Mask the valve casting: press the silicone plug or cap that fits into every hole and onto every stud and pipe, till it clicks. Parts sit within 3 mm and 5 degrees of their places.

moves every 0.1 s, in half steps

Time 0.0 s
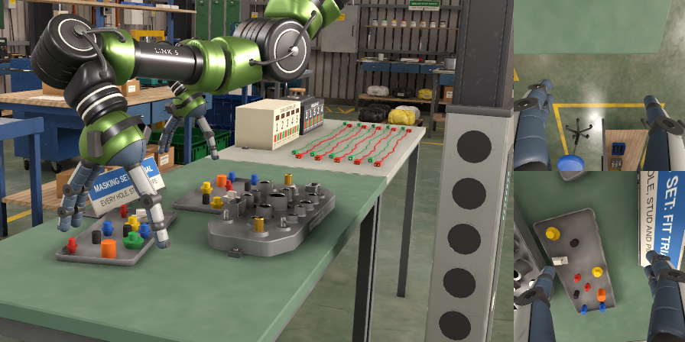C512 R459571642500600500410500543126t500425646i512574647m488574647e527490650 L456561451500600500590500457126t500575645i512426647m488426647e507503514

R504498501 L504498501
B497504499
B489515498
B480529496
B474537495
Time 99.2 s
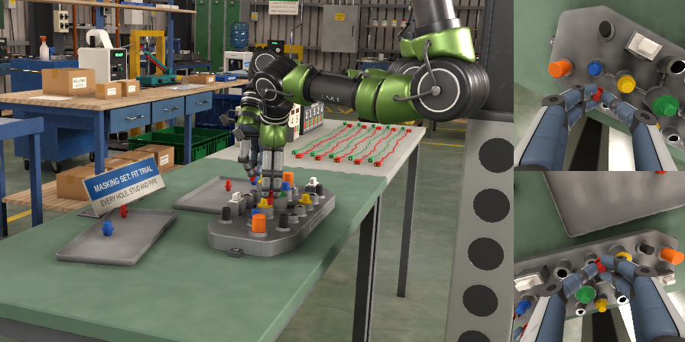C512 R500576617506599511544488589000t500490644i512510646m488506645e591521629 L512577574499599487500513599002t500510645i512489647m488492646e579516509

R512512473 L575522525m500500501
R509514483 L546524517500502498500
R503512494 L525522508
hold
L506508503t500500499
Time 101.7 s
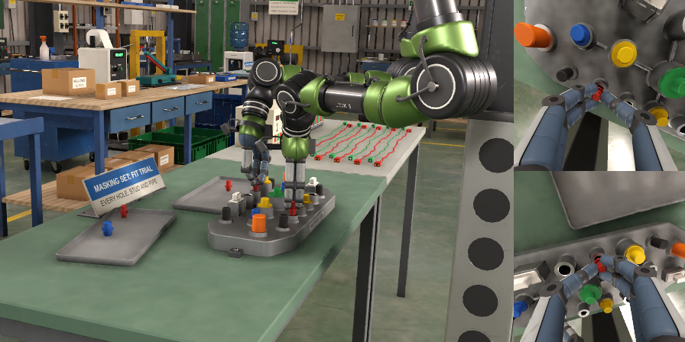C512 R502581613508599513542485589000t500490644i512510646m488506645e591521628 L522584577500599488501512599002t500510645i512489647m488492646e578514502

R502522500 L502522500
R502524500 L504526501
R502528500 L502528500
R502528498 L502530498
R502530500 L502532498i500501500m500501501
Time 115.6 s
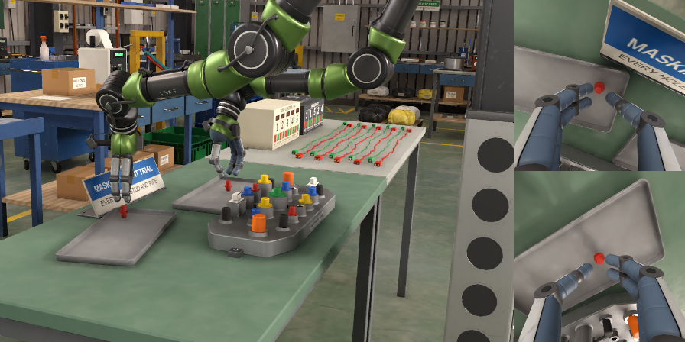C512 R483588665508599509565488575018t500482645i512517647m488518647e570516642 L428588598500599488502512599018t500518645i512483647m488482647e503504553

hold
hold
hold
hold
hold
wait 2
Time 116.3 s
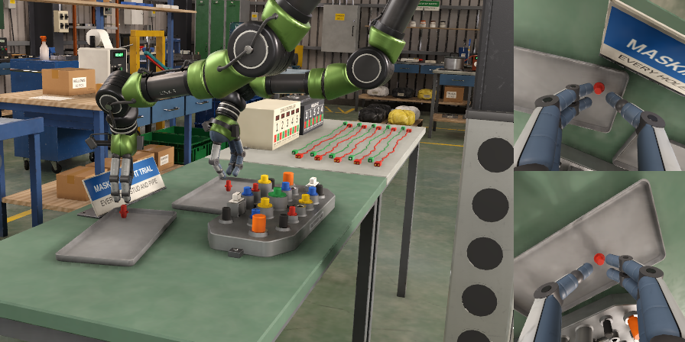C512 R483588665508599509565488575018t500482645i512517647m488518647e570515642 L428588598500599488502512599018t500518645i512483647m488482647e503504553

hold
L502496498
hold
hold
L504498499
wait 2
R504508499 L502508498
R504518499 L503518496
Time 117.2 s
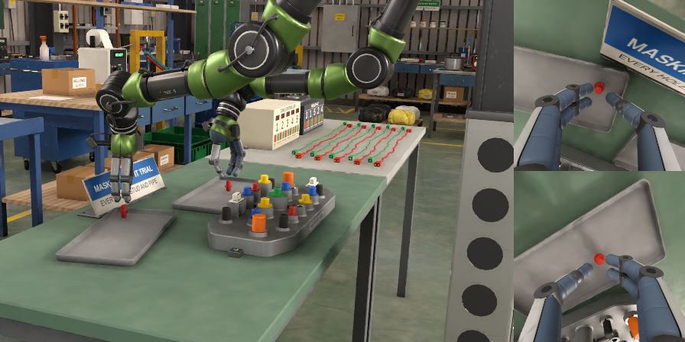C512 R483588665508599509565488575018t500482645i512517647m488518647e570515642 L428589598500599488502512599018t500518645i512483647m488482647e503504553

R504526499 L503526496
R504528501 L504528499
R504524501 L504522499
R502518500500502500500t500504500i500496500m500496500 L504518499t500497500i500504500m500504500
Rt500505500i500495500m500495500 L502510498t500496500i500505500m500505500
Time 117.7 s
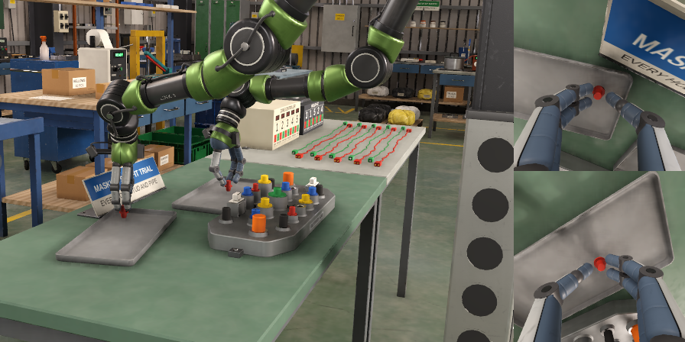C512 R483593665508599509565488575017t500483645i512516647m488517647e569515642 L428593598500599488502512599017t500517645i512483647m488483647e502503554

R502506498t500505500i500495500m500495500 L502506498t500496500i500505500m500505500
R502502498500500500500t500502500i500498500m500498500 Lt500496500i500505500m500505500
Rt500503499i500497499m500497499 Lt500499500i500501500m500501500
Rt500502500i500498500m500497500 Lt500496499i500504499m500504499
Rt500502499i500498499m500498499 L502496500t500499500i500501500m500501500
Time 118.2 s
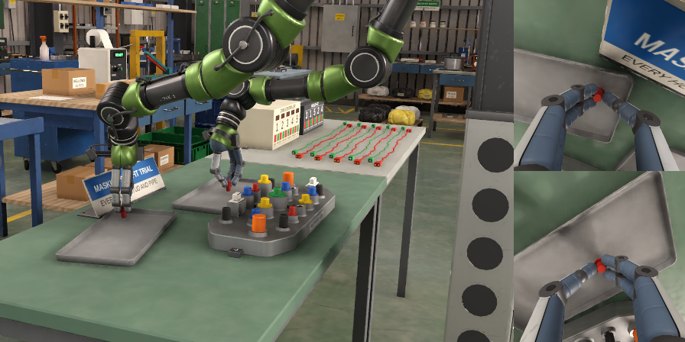C512 R483594665508599509565488575006t500488645i512511646m488511646e569515642 L428594598500599488502512599006t500513645i512489646m488489647e501502554

R502492500t500505498i500496498m500496498 L504484501t500497499i500503499m500503499
R502484498t500508497i500493498m500494498 L506470499t500499500i500501500m500501500
R507472497 L523456497500502500500t500497499i500503499m500503499
R514462490 L545446495498504500500t500494498i500505498m500505498
R527456482500498500500m500495498 L578442493498506500500t500493497i500506498m500506498
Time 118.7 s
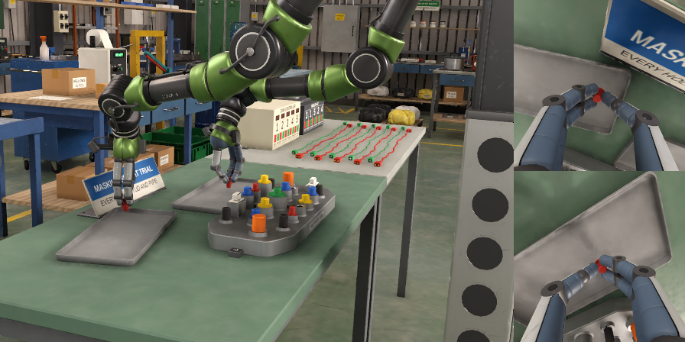C512 R484591664508599509565488575001t500491644i512508646m488509646e570516641 L430589598500599488502512599004t500511645i512490646m488490646e506506552

R541454472 L604442491500510500500
R552458463t500505498i500496498 L625446488500512500500t500494498m500506498
R557462458500496500500t500504499i500497499m500496499 L639452488500514500500
R561466454 L643458487500514500500t500495498m500505498
R561470454500496500500 L647464487498514500500i500503499
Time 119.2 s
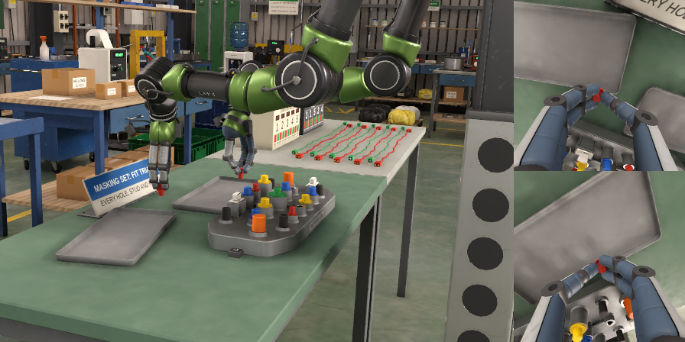C512 R492583658507599510564488576001t500491645i512508646m488509646e581519637 L452580596498599488510512599001t500509644i512492646m488491646e528517544

R564472453m500497499 L647468487498516500500t500496499m500504499
R564474453500496500500t500502499i500498499m500498499 L647472487498516498500t500497499i500502499m500503499
R566476451500496498500i500499499m500499499 L647476487500516498500
R566478451500496498500t500501500m500499500 L648478485500516498500t500498499i500501500m500502499
R566482451498496498500t500501500i500499500 L648482485500516498500t500499499
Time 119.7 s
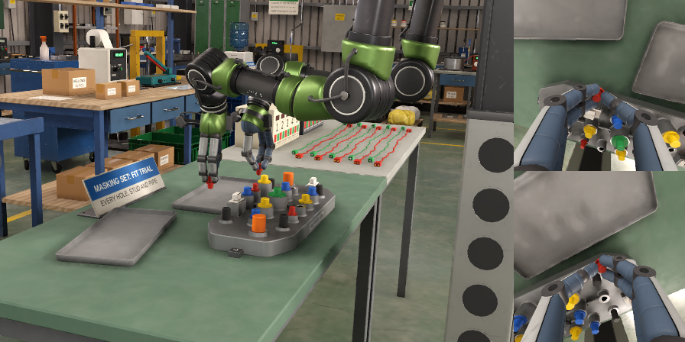C512 R504579649507599510562488577002t500490645i512509646m488510646e594522632 L480574594497599488520512597001t500510645i512492646m488491646e549522533

R566484451498496500500t500502499m500497499 L650484486500516498500i500500501
R566486451500496500500 L649490488500516500500t500499500
R566490451500496500500t500502499m500498499 L649494488500514500500t500497499i500501499
R566496451500496500500t500501500m500499500 L645502487500514500500i500503498
R564502453500496500500 L639510486500512498500i500502499
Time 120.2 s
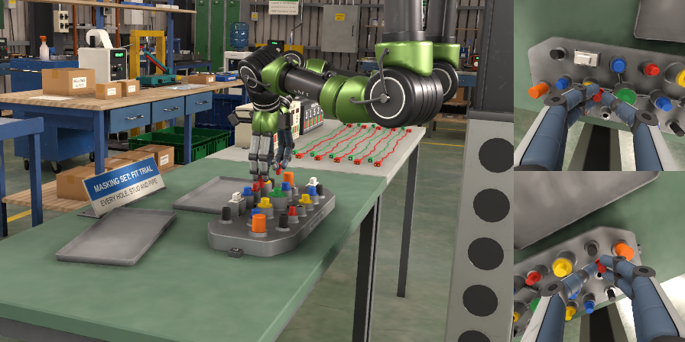C512 R517576640507599510560488579002t500490645i512509646m488509646e607522628 L508573592495599488529513595002t500510645i512492646m488491646e564521518

R554512459 L623522488500512498500t500498500
R543522468i500499500 L603532489500510498500t500497499
R530526478500498500500 L572536492
R516524488t500501500m500499500 L543536494t500498499
R507516495 L521528497t500499500m500502500
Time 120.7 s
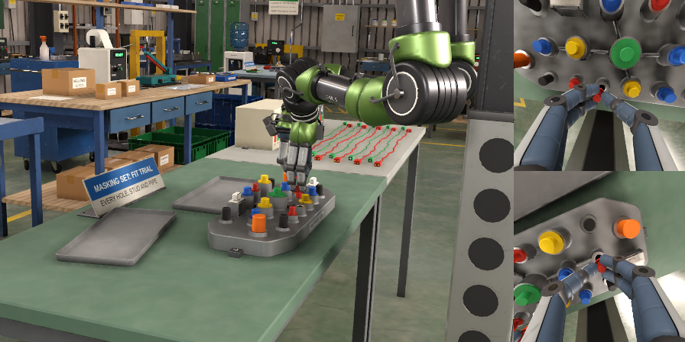C512 R524580634507599510559488580002t500490645i512509647m488510647e616521627 L527578590495599488535513593001t500510645i512492646m488491646e568518506

R502510498i500500499 L508518499i500501500m500501500
Lt500499500
hold
Rm500500499 Lt500499500i500500499
Ri500499500
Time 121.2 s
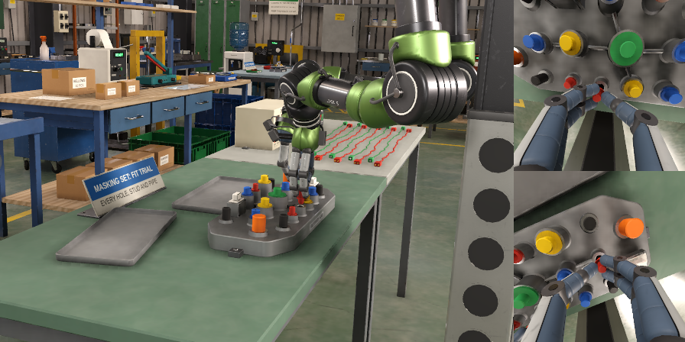C512 R525581634507599510558488580003t500490646i512509646m488510647e616521627 L527580590495599488535513593002t500511645i512492646m488491647e568518506

hold
Lt500500499
Rm500499500
hold
Lt500498499i500501500
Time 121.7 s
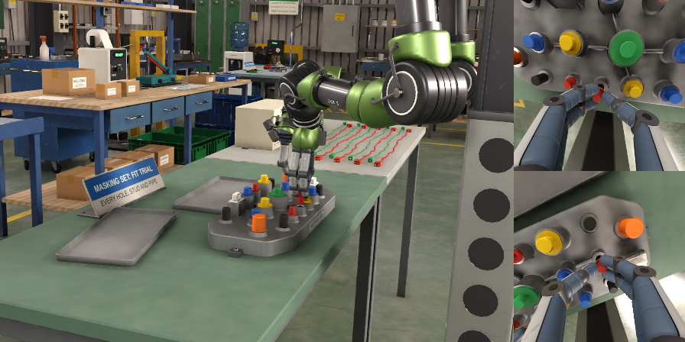C512 R525581634507599510558488580003t500490646i512509646m488510646e616521627 L527580590495599488535513593003t500511645i512491646m488491647e568518506

Lt500496499i500503500m500503499
Lt500495498i500504499m500504498
L500500500t500496499
Lt500497499i500503499m500503499
Lt500498499i500502499m500502499
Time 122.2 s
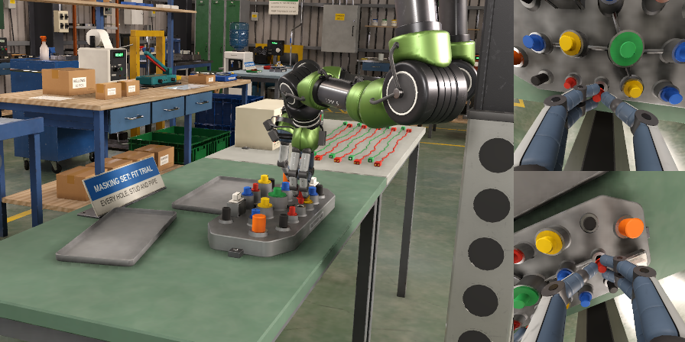C512 R525581634507599510558488580003t500490646i512509646m488510647e616521627 L527580590495599488535513593001t500510645i512492646m488491646e568518506

hold
Lt500498500
hold
Lm500502500
R502502498 L502502500
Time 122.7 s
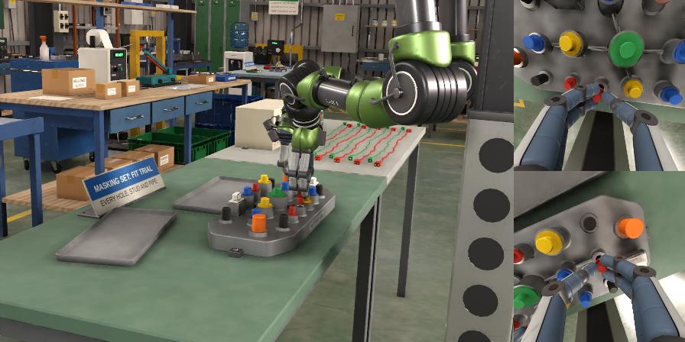C512 R525581634507599510558488580003t500490646i512509646m488510647e616521627 L527580590495599488535513593001t500510645i512492646m488491646e568518506

R502506498498500500500 L502504500i500501500m500501500
R502512498 L502510500498500498500t500499499
R502518500 L500514500
R500520500 L500520500i500501500
R500522500 L500520500t500499500m500500499
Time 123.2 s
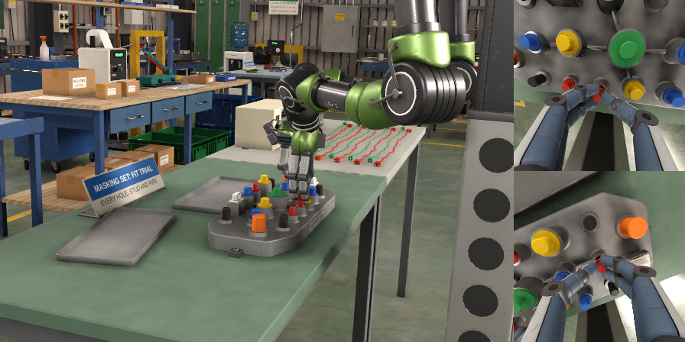C512 R525584633507599509558488580003t500490646i512509646m488510647e616521627 L527582590496599488535513593002t500511645i512492646m488491647e567518507

R500522498t500500499 L502522500
R502526498 L502524500
R502526498 L502528500
R502530498t500501500 L502530498
R502532498t500505498i500496499m500496499 L502532498i500501500
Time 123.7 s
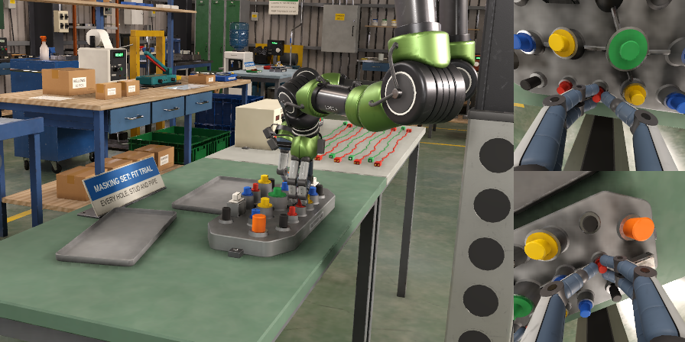C512 R525586633507599510559488580003t500490645i512509645m488511646e615521627 L527585590496599488535513593003t500510645i512491646m488490646e567518507

R502532498t500507498i500494499m500493499 Lt500497499i500503500m500504500
R502524498t500507497i500493499m500493499 L500524498500500498500t500494497i500505499m500506499
R502512498 L500512498t500493497i500507499m500508499
R502504500t500507497 L500504498
R502498500 L500496498
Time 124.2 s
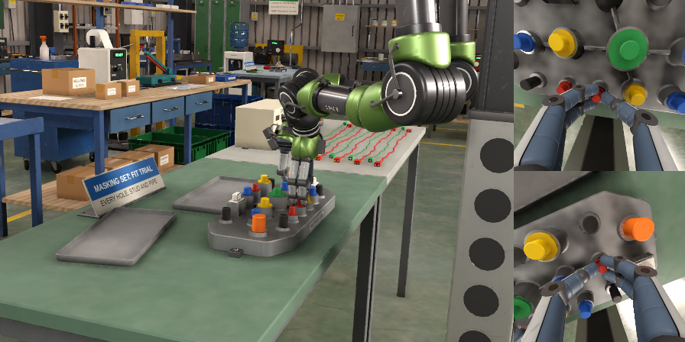C512 R524586633507599510558487580001t500491644i512509646m488510646e615521627 L527585590495599488535513593002t500510645i512491645m488490646e567518507

R502496498 L500494498
R502496498
R502496498t500506498i500495499m500495499 Lt500495498i500503499m500504499
Rt500504499i500497499m500497499 Lt500497499i500501500m500502499
Rt500502499i500499499m500499499 Lt500498499
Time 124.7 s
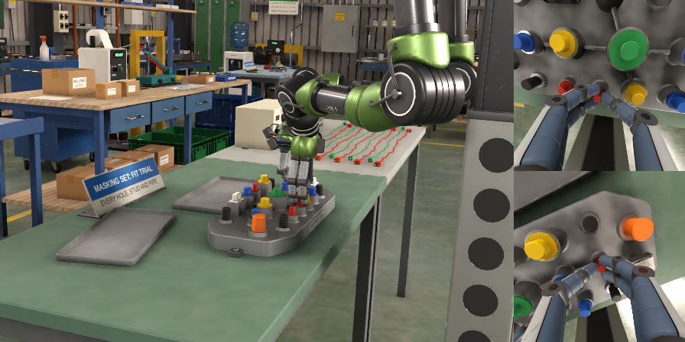C512 R525586634507599509558488580001t500491645i512508646m488509646e615521627 L527585590496599488535513593001t500510645i512492646m488491646e567518507

Rt500502499 Lt500499499i500500499m500501499
Rt500502499
Rt500501500i500499500m500499500 Lt500499500i500501500m500501500
R502500498t500500501 L502500500i500500501m500501500
R502494498t500499500i500501500m500501500 L502494500t500501500i500499500m500499500
R502486500t500497500i500503500m500503500 L500482500t500503500i500497500m500497500
R504470503t500496500i500504500m500504500 L497464493t500504500i500496500m500496500
R507454509t500497500m500503500 L488448482502500498500t500502500
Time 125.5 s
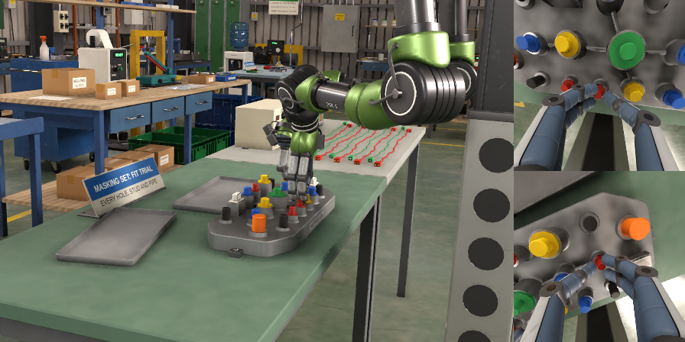C512 R525583634507599509558488580009t500487646i512512647m488513647e615521627 L527581590496599488535512593009t500514645i512489646m488488647e567518507

R515440518498500502500t500493500i500507500m500507500 L477434464504498499500t500506500i500492500m500493500
R526428532495500503500t500486500i500515500m500514500 L462424444507496497500t500514500i500484500m500485500
R534420545493500505500t500478500i500522500m500521500 L448418426508494497500t500522500i500477500m500478500
R541416554491500507500t500480500i500520500m500519500 L438418414510492497500t500519500i500480500m500480500
R544418561491500507500 L433422407510492497500t500512500i500487500
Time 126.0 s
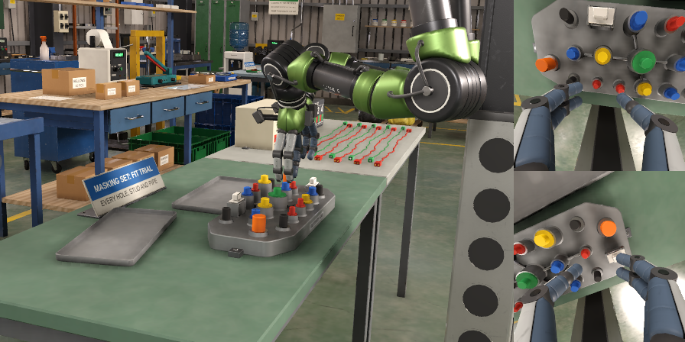C512 R530569641504600505559493581053t500464646i512534647m488534647e618520624 L518567578499600494532506594053t500536646i512466647m488465647e576516508

R547422564491500507500 L431428405510492497500
R545430563491500505500 L432438409510492499500
R542440559493500505500 L438450416508494499500
R535456550m500501500 L448468430
R527478536498500502500 L461486448502498498500
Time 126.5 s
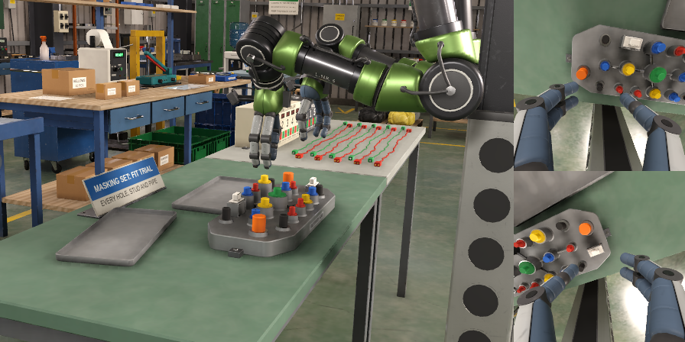C512 R537557652500600500559500581060t500461646i512538647m488538647e618520619 L506557563500600500528500596059t500539646i512462647m488462647e583517520

R517494523 L477500466
L488506482500498500500
R505502505
hold
L500500498
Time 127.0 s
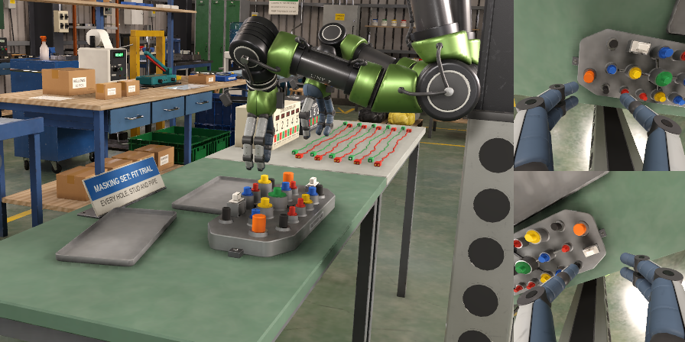C512 R539557654500600500559500581060t500461646i512538647m488538647e617520618 L504557560500600500528500596059t500539646i512462647m488462647e582517524

hold
hold
hold
hold
hold
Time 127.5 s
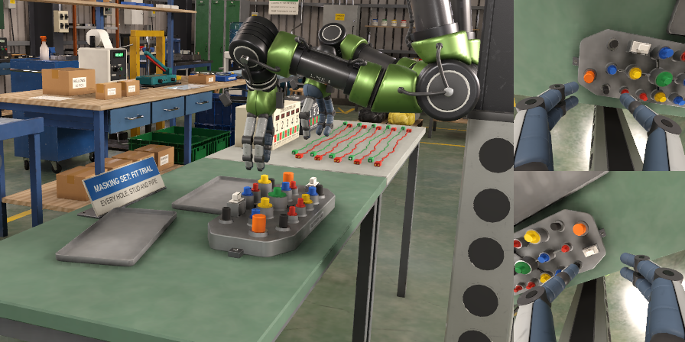C512 R539557654500600500559500581060t500461646i512538647m488538647e617520618 L504557560500600500528500596059t500539646i512462647m488462647e582517524

hold
hold
hold
hold
hold
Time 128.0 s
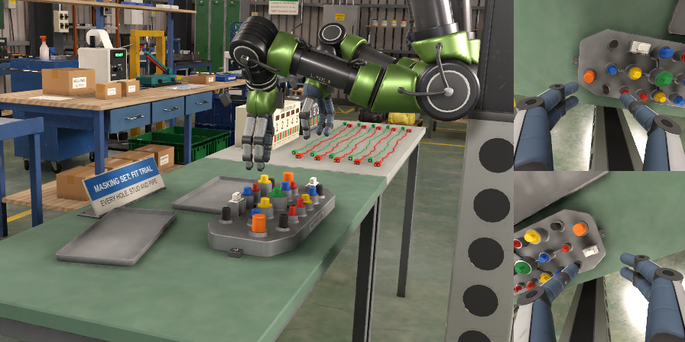C512 R539557654500600500559500581060t500461646i512538647m488538647e617520618 L504557560500600500528500596059t500539646i512462647m488462647e582517524

done
